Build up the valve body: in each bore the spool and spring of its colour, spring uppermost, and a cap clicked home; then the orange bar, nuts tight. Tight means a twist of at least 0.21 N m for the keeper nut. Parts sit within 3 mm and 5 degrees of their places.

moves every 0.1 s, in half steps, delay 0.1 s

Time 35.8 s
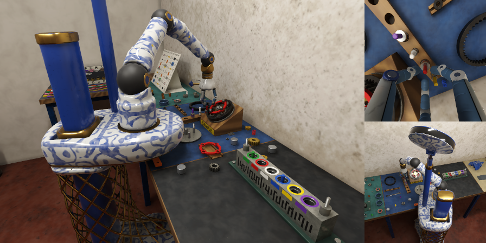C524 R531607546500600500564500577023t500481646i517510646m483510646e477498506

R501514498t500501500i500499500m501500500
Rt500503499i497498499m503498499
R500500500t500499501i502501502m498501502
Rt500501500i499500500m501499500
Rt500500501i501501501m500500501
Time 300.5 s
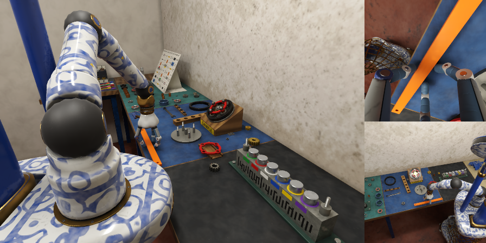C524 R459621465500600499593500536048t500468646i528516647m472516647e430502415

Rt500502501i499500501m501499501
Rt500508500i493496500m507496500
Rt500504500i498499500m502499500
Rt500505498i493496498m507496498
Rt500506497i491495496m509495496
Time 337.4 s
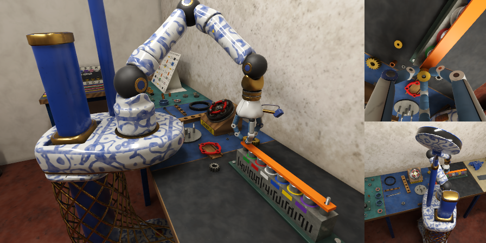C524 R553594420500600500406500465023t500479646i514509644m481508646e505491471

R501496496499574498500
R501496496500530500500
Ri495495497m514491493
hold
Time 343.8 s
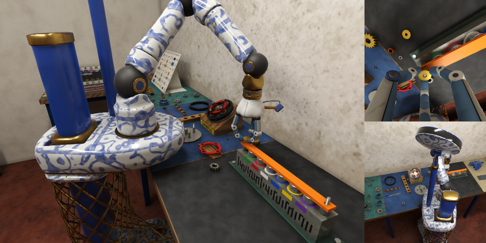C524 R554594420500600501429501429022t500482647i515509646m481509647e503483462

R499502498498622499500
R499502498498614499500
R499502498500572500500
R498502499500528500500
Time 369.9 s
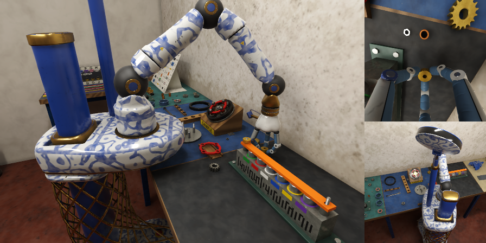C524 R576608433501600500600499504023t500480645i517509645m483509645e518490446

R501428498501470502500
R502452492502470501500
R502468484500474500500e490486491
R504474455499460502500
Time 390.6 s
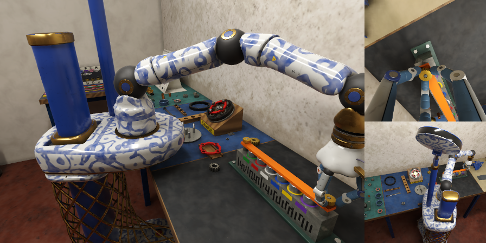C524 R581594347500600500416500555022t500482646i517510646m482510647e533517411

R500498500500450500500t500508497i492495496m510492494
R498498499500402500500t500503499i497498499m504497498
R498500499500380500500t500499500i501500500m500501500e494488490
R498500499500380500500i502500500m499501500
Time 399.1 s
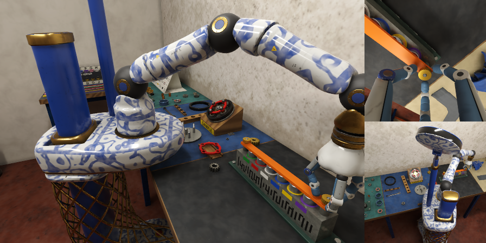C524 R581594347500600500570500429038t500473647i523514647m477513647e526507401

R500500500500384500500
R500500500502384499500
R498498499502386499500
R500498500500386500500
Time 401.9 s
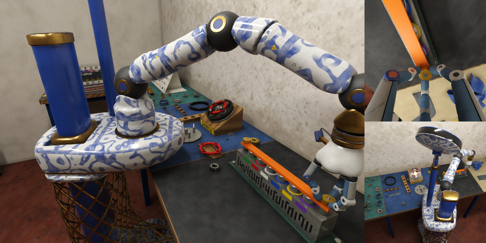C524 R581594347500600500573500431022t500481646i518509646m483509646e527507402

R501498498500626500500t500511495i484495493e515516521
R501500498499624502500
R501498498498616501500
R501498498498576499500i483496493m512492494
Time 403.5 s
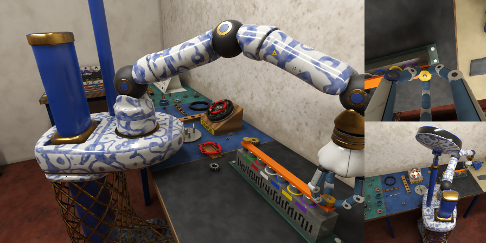C524 R581594347500600500455500411020t500482646i516506646m485511646e530511407

hold
Rt501533478i459488468m533470466
hold
R499498498500504500500
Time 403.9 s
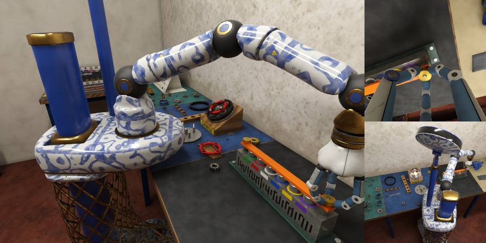C524 R581594347500600500450500413020t500482646i516506646m485511646e530511407

R497498497500510500500i459488469m533469466
R497498497500518500500
R497498497500524500500
R497498497500524500500
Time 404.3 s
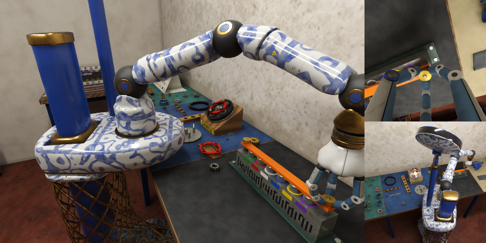C524 R581594347500600500443500418020t500482646i516506646m484511646e530512407

R499498498500516500500i459490469m533468465
hold
Rt501532479i459490470m532467466
hold
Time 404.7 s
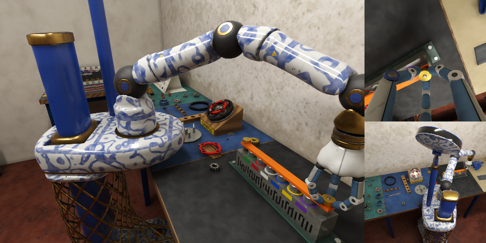C524 R581594347500600500437500423020t500482646i515507646m484511646e531512407

Rt501525485i466489477m529474474
Rt500509496i488497495m510490494
Rt500499500i501500500m500501500
Rt500499500i501501500m499501500
Rt500499500i501502500m499501500
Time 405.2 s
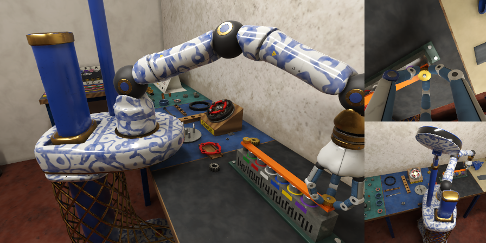C524 R581594347500600500436500423025t500479646i518506646m483512647e530512407

Rt500499500i501502500m498501500
R498500499t500498499i502503499m497501499
Ri502502500m498501500
hold
hold
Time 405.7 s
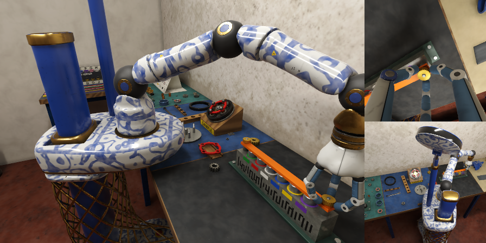C524 R581594347500600500436500423030t500476646i519509646m481513646e530512407

R500496500t500498500i504502500m498501500
R500476500t500497501i503503500m497500500
R498450501t500496501i504504500m496500500
R489422509t500492500i507506500m492503500
R474406518t500488500i510507500m489505500
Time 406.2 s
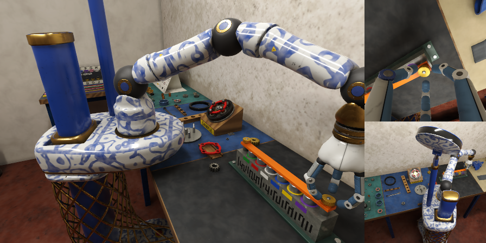C524 R580587347501600500436500423037t500473646i523512646m477514646e528507409

R452410531t500491500m491505500e471432546
R435426540499500502500
R429440547
R432452544t500499500
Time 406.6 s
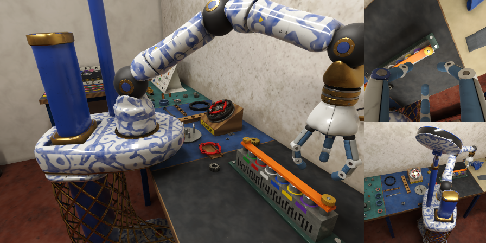C524 R572572353501600500436500423058t500463646i532518646m468519647e523495417

R447468533
R465480522
R482490512
hold
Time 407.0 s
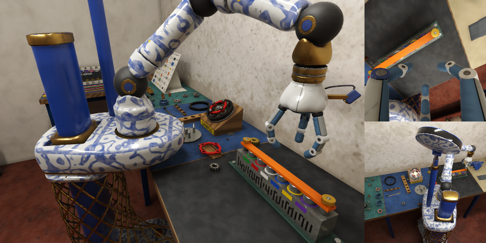C524 R560564360501600500436500423059t500462646i532518646m467519647e514484425

hold
hold
hold
hold
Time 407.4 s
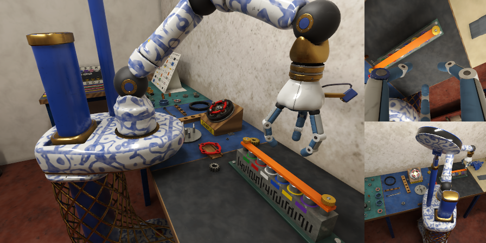C524 R560564360500600500436500423059t500462646i532518646m467519647e514484425

hold
hold
hold
hold
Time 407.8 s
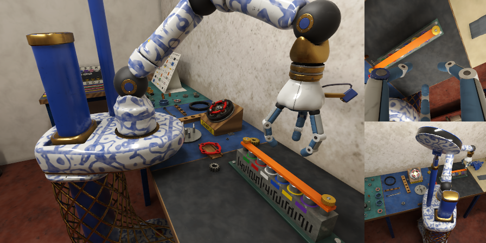C524 R560564360500600500436500423060t500462646i532518646m467519647e515484425

hold
hold
hold
hold
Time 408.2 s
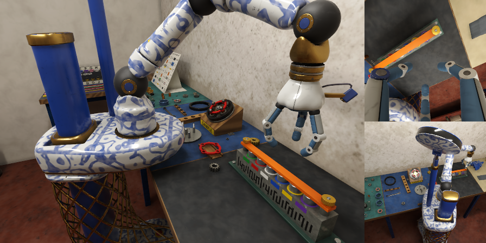C524 R560564360500600500436500423060t500462646i532518646m467519647e515484425

done
